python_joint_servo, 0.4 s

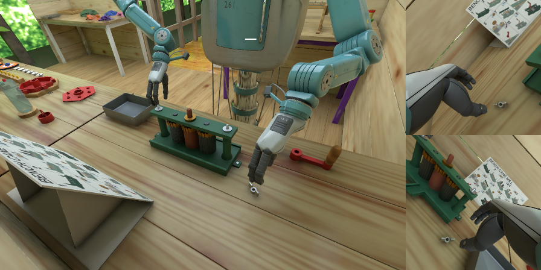R joints 77 53 -119 123 3 -58 98, 416 -196 104, 14 3 -99, 97 17 14, 55, tips 15 12 125, 21 83 126, 4 81 126. L joints 31 31 -28 86 27 -54 15, 580 258 111, 14 -2 -99, -98 16 -14, 56, tips 15 -11 125, 21 -86 126, 4 -80 126. Torso joints 397. Base. Camera 905 312 484, -64 -42 -64, -51 86 -7
right.servo_j([1.337, 0.933, -2.068, 2.155, 0.046, -1.018, 1.719])
right.gripper.move(0.055)
right.move_thumb(0.015, 0.012, 0.125)
right.move_index(0.021, 0.083, 0.126)
right.move_middle(0.004, 0.081, 0.126)
left.servo_j([0.541, 0.535, -0.489, 1.510, 0.477, -0.946, 0.269])
left.gripper.move(0.056)
left.move_thumb(0.015, -0.011, 0.125)
left.move_index(0.021, -0.086, 0.126)
left.move_middle(0.004, -0.080, 0.126)
torso.move(0.397)
base.move(0.000, 0.000, 0.000)

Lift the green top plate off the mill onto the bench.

right.servo_j([1.538, 0.886, -2.010, 2.217, 0.368, -1.107, 1.622])
right.gripper.move(0.062)
right.move_thumb(0.015, 0.009, 0.125)
right.move_index(0.021, 0.085, 0.126)
right.move_middle(0.004, 0.085, 0.126)
left.servo_j([0.599, 0.499, -0.504, 1.753, 0.397, -1.287, 0.440])
left.gripper.move(0.062)
left.move_thumb(0.015, -0.008, 0.125)
left.move_middle(0.004, -0.085, 0.126)
torso.move(0.398)
